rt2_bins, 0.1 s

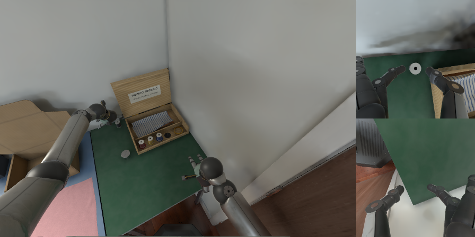R 381 -105 69, 20 3 -98, 95 25 20, 50, tips 0 -35 145, 23 103 129, 0 33 146, -23 102 129. L 742 398 71, 51 4 -86, 28 -95 12, 43, tips 0 31 145, 23 -103 129, 0 -30 147, -23 -103 129. Base. Head 0 49. Camera 132 1 792, 65 0 -76, 0 -100 0

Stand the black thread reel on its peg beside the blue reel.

0 128 128 128 128 128 128 155 128 128 128 128 128 128 128 128 128 128 128 128 129 128 127 128 128 128 167 128 128 128 128 128 128 128 128 128 128 128 128 128 128 128 128 128
